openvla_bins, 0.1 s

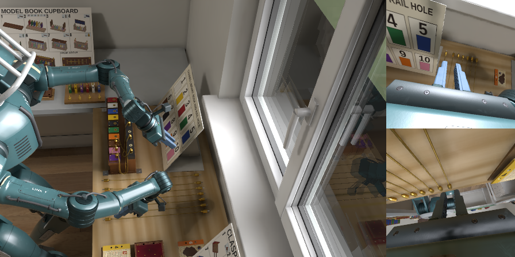R -263 294 1543, -76 54 36, 16 69 -70, 17. L -77 51 1579, 57 52 63, 16 69 -71, 17. Base. Camera 1349, 8 -72 -69

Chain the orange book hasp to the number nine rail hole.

127 129 129 128 128 128 40 128 128 128 128 128 128 40 128 128 128
